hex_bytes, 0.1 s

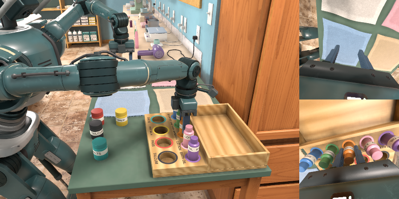R 108 455 691, 0 100 0, 10 0 -100, 31. L -130 368 1074, 0 100 0, 100 0 10, 58. Base. Camera 522, -1 45 89, 100 2 0

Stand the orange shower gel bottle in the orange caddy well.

800800800800800800A1980080080080080080077E800800800
